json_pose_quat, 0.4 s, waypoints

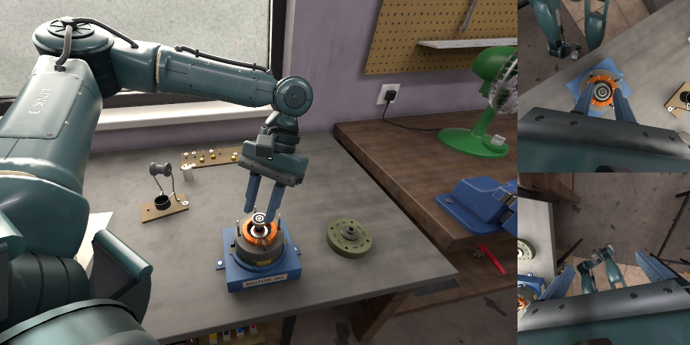R 351 -261 233, 1 0 -100, -37 -93 0, 110. L 350 211 153, -44 0 -90, 0 100 0, 35. Base. Camera 101 48 474, 66 44 -61, 55 -83 0
{"right": {"position": [0.351, -0.261, 0.233], "rotation": [0.001, -0.982, 0.190, -0.003], "gripper": 0.110}, "left": {"position": [0.350, 0.211, 0.153], "rotation": [0.225, -0.001, -0.974, 0.002], "gripper": 0.035}, "base": [0.000, 0.000, 0.000]}

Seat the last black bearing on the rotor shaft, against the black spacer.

{"left": {"position": [0.349, 0.212, 0.152], "rotation": [0.016, -0.002, -1.000, 0.002]}}
